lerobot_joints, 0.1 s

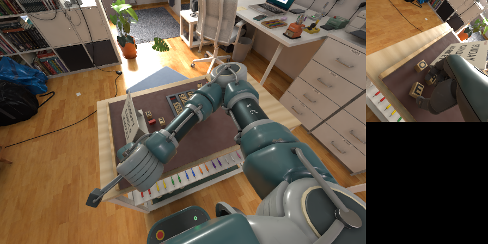R joints 80 21 -101 139 36 -93 99, 334 67 63, 0 0 -100, 94 34 0, 23, tips 15 20 124, 15 74 125, 6 44 74, -10 40 66, -21 39 60. Torso joints 578. Base. Camera 121 -28 550, 55 -21 -81, -36 -93 0
{"j1.pos": 80.3, "j2.pos": 21.1, "j3.pos": -101.4, "j4.pos": 139.0, "j5.pos": 36.4, "j6.pos": -93.2, "j7.pos": 99.1, "grip.pos": 24, "thumb_x.pos": 14.8, "thumb_y.pos": 20.3, "thumb_z.pos": 124.1, "index_x.pos": 14.9, "index_y.pos": 73.6, "index_z.pos": 125.1, "middle_x.pos": 6.1, "middle_y.pos": 43.7, "middle_z.pos": 73.8, "ring_x.pos": -9.8, "ring_y.pos": 39.9, "ring_z.pos": 65.7, "little_x.pos": -21.0, "little_y.pos": 39.3, "little_z.pos": 59.8, "t1.pos": 578.2, "forward.pos": 0.0, "left.pos": 0.0, "turn_left.pos": 0.0}

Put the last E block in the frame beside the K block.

{"j1.pos": 79.8, "j2.pos": 21.1, "j3.pos": -102.0, "j4.pos": 138.6, "j5.pos": 35.6, "j6.pos": -93.0, "j7.pos": 99.2, "grip.pos": 24, "thumb_x.pos": 15.1, "thumb_y.pos": 20.6, "thumb_z.pos": 124.2, "index_x.pos": 14.8, "index_y.pos": 72.7, "index_z.pos": 125.1, "middle_x.pos": 6.0, "middle_y.pos": 44.1, "middle_z.pos": 73.2, "ring_x.pos": -9.9, "ring_y.pos": 40.4, "ring_z.pos": 65.5, "little_x.pos": -21.6, "little_y.pos": 39.4, "little_z.pos": 59.4, "t1.pos": 578.1, "forward.pos": -0.1, "left.pos": 0.1, "turn_left.pos": 0.0}
